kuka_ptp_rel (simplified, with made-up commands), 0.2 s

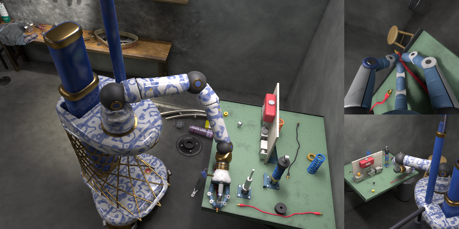R joints -55 86 -37 85 -38 42 -39, 582 21 676, 42 -81 -42, -19 37 -91, 7, tips 0 -14 146, 11 2 146, -8 2 146. Torso joints 474. Base. Camera 743 -520 1923, -38 51 -77, 80 60 0

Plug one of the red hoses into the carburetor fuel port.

GRIP(0.0)
SET_thumb({thumb_x 0.0, thumb_y -1.3, thumb_z 1.1})
SET_index({index_x 1.1, index_y 1.1, index_z 1.1})
SET_middle({middle_x -2.2, middle_y 1.1, middle_z 1.1})
